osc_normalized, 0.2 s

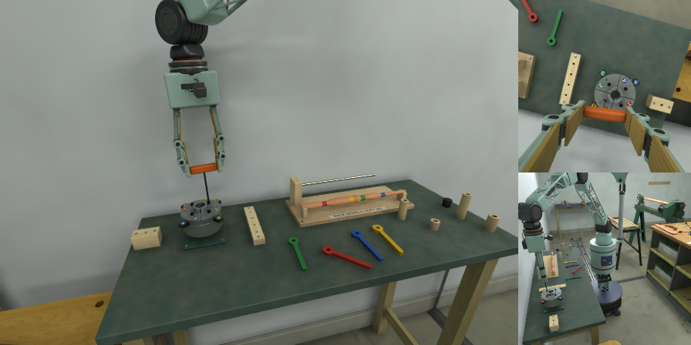R 727 -569 1074, 0 0 -100, 99 13 0, 73. Base. Camera 699 93 1325, -17 -90 -40, -98 21 -4

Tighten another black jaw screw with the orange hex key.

[-0.001, -0.001, -0.019, -0.002, -0.012, -0.070, 0.28, 0.000, 0.000, 0.000]
